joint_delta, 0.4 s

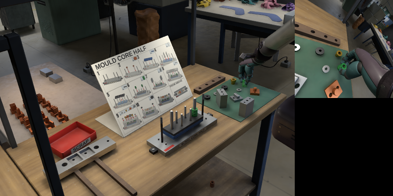R joints 44 88 25 48 -15 14 -23, 680 -340 30, 0 0 -100, 98 -22 0, 16, tips 16 32 124, 21 62 125, 4 64 126, -12 57 122, -28 59 109. Torso joints 880. Base. Camera -212 664 702, 76 -41 -50, -50 -87 -6

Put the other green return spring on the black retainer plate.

R506400489600508498522485t500509498i500496499m500495498r500501500l500501500 B500500500
